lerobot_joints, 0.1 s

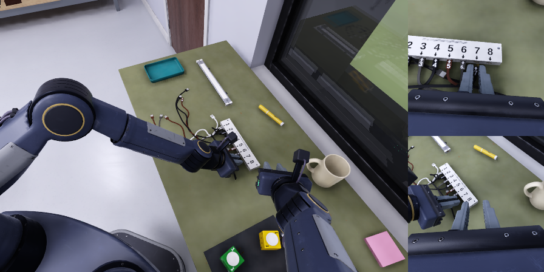R joints 68 18 32 117 65 16 60, 469 -400 156, 72 16 -67, 21 -98 0, 24. L joints -39 82 8 68 76 -15 87, 528 -306 20, 50 -50 -71, -71 -70 0, 9. Torso joints 521. Camera 164 -292 702, 52 16 -84, 33 -94 3
{"right_j1.pos": 67.7, "right_j2.pos": 18.2, "right_j3.pos": 32.3, "right_j4.pos": 117.1, "right_j5.pos": 65.1, "right_j6.pos": 15.9, "right_j7.pos": 60.0, "right_grip.pos": 22, "left_j1.pos": -38.8, "left_j2.pos": 82.2, "left_j3.pos": 8.0, "left_j4.pos": 68.3, "left_j5.pos": 75.7, "left_j6.pos": -15.2, "left_j7.pos": 87.1, "left_grip.pos": 8, "t1.pos": 521.3}

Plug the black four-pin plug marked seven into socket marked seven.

{"right_j1.pos": 67.7, "right_j2.pos": 18.2, "right_j3.pos": 32.4, "right_j4.pos": 117.1, "right_j5.pos": 65.1, "right_j6.pos": 15.9, "right_j7.pos": 60.0, "right_grip.pos": 22, "left_j1.pos": -39.0, "left_j2.pos": 82.6, "left_j3.pos": 7.8, "left_j4.pos": 67.2, "left_j5.pos": 78.1, "left_j6.pos": -15.0, "left_j7.pos": 84.8, "left_grip.pos": 0, "t1.pos": 521.3}
